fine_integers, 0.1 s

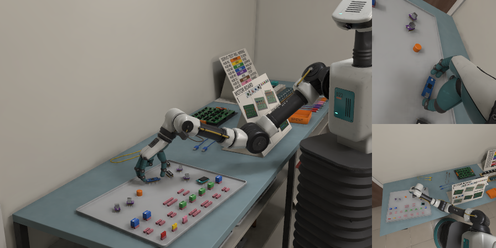R 666 -332 29, 0 0 -100, 100 -5 0, 58, tips 15 10 124, 23 83 125, 7 84 125, -10 40 66, -21 39 59. Base. Camera 1289 1033 722, -46 -83 -31, -87 49 0
66645,-33200,2871,-22755,-21619,12,5807,1512,1021,12405,2347,8291,12525,663,8365,12543,-969,4011,6594,-2097,3942,5947,0,0,0

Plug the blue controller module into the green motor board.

66608,-33125,1881,-22759,-21626,5,5767,1533,1053,12391,2404,8280,12574,638,8325,12523,-974,4009,6592,-2073,3945,5960,12,8,2
